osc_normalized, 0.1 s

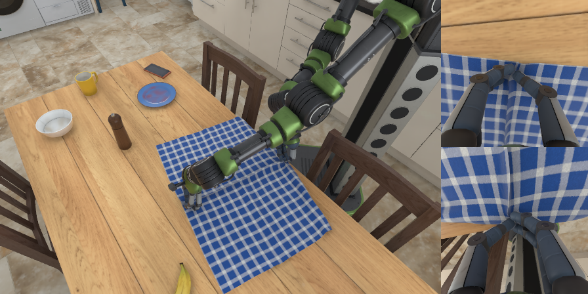R 307 319 787, -4 7 -100, 57 -82 -8, 0, tips 0 -8 145, 12 2 147, -12 3 146. L 642 554 779, 18 18 -97, 58 -81 -4, 5, tips 0 5 147, 12 -8 148, -12 -25 147. Camera 468 1003 1640, 9 -63 -77, -99 -14 0

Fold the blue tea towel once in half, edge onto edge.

[0.000, 0.000, 0.000, 0.000, 0.000, 0.000, 1.00, 0.000, 0.000, 0.000, 0.000, 0.000, 0.000, 0.000, 0.000, 0.000, 0.000, 0.000, 0.000, 0.000, 0.000, 0.000, 1.00, 0.000, -0.040, -0.033, 0.000, 0.036, -0.021, 0.000, 0.038, -0.013]
